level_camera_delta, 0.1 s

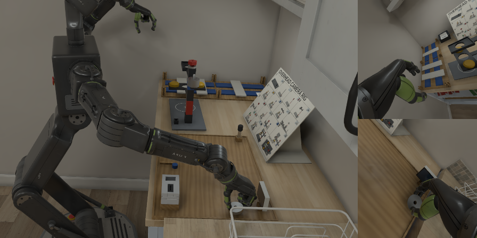R 226 746 863, -3 100 -1, 96 3 27, 35, tips 15 23 124, 24 72 125, 7 73 124, -9 40 60, -21 40 54. L -145 419 1787, 16 99 7, -92 17 -35, 60, tips 15 -10 124, 24 -84 126, 6 -85 126, -10 -40 66, -21 -39 59. Base. Camera 1667, 3 46 89, 100 -5 0

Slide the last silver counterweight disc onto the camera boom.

R500485500500500500485t502522495i499492498m500491497r499501498l500501498 L500500500500500500499t500500500i500500500m500499500r500500500l500500499 B500500500
